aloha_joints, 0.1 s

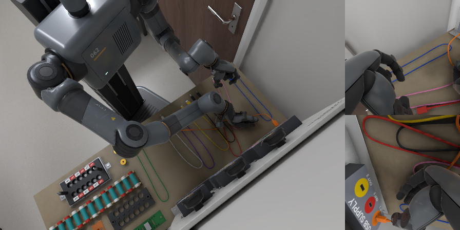R joints 75 18 -104 77 15 -43 -83, 667 139 59, 90 44 -3, -1 -5 -100, 26, tips 17 26 123, 25 67 125, 6 70 125, -13 40 67. L joints 0 15 -24 128 -16 -102 89, 488 207 96, 25 -28 -93, -51 -85 12, 15, tips 17 -24 107, 26 -68 109, 6 -44 75, -13 -40 67. Torso joints 661. Base. Camera 587 -229 911, -25 23 -94, 82 57 -8
[0.008, 0.266, -0.420, 2.240, -0.275, -1.775, 1.549, 0.16, 0.017, -0.024, 0.107, 0.026, -0.068, 0.109, 0.006, -0.044, 0.075, -0.013, -0.040, 0.067, 1.314, 0.318, -1.815, 1.339, 0.262, -0.747, -1.440, 0.27, 0.017, 0.026, 0.123, 0.025, 0.067, 0.125, 0.006, 0.070, 0.125, -0.013, 0.040, 0.067, 0.661, 0.000, 0.000, 0.000]

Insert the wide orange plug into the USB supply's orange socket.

[-0.006, 0.290, -0.607, 2.176, -0.411, -1.820, 1.608, 0.16, 0.017, -0.024, 0.107, 0.026, -0.069, 0.109, 0.006, -0.044, 0.074, -0.013, -0.040, 0.067, 1.253, 0.612, -1.794, 1.585, 0.045, -0.477, -1.433, 0.26, 0.017, 0.026, 0.123, 0.026, 0.067, 0.125, 0.006, 0.068, 0.124, -0.013, 0.040, 0.067, 0.661, 0.000, 0.000, 0.000]
